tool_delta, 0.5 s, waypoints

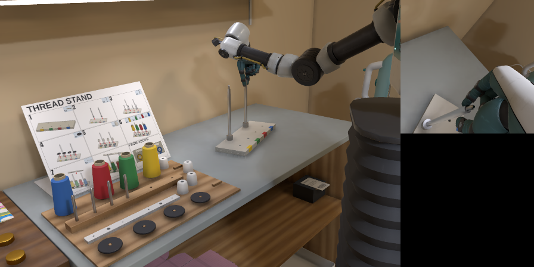R 171 308 1450, 0 100 0, 51 0 86, 7, tips 13 31 124, 15 61 126, 6 45 64, -10 42 56, -22 42 51. Base. Camera 523, -2 34 94, 100 5 0

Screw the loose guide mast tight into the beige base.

R500502501500501388503t501499500i500503500m500499508r500499508l500498507 B500500500
